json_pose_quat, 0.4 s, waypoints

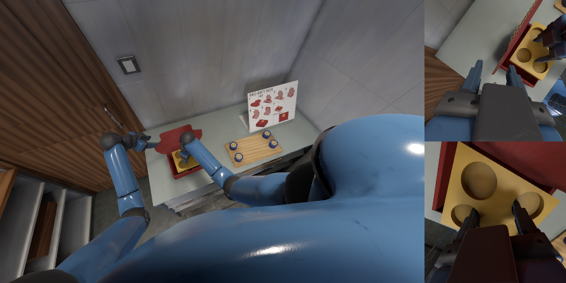R 523 -27 96, 10 9 -99, 65 -76 0, 68. L 602 137 247, 37 -47 -80, -88 -46 -13, 50. Base. Camera 95 -24 897, 50 -19 -84, -35 -94 0
{"right": {"position": [0.523, -0.027, 0.096], "rotation": [0.025, -0.936, -0.345, -0.064], "gripper": 0.068}, "left": {"position": [0.602, 0.137, 0.247], "rotation": [0.106, 0.802, -0.508, 0.296], "gripper": 0.050}, "base": [0.000, 0.000, 0.000]}

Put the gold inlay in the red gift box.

{"right": {"position": [0.527, -0.007, 0.088], "rotation": [0.026, -0.936, -0.345, -0.066], "gripper": 0.064}}
